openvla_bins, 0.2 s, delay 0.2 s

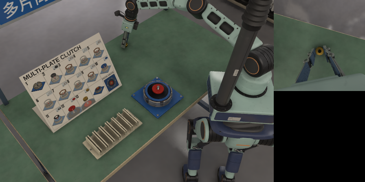R -72 -287 1653, -20 58 79, 26 -74 61, 33. Base. Camera 1130, 0 -63 -78

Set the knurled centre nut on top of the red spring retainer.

128 126 125 128 128 128 36 128 128 128
